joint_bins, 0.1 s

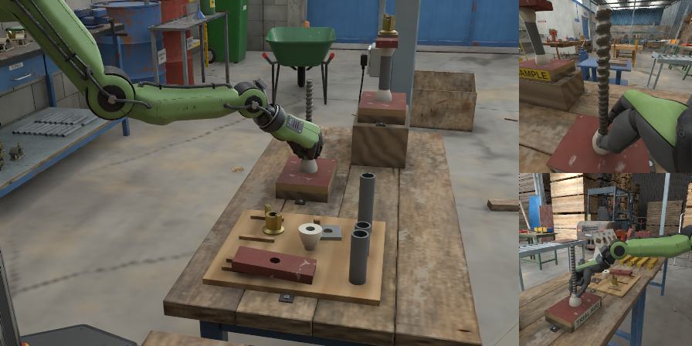R joints 25 -1 62 -40 45, 678 -127 70, 31 43 -85, 83 -56 2, 7, tips 15 32 124, 16 64 125, 6 45 63, -10 43 56. Torso joints 810. Base. Camera 194 -1274 530, 28 88 -38, 95 -31 -1

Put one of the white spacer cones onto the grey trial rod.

128 128 128 128 128 29 128 127 128 128 129 128 128 128 128 128 128 128 128 128 128 128
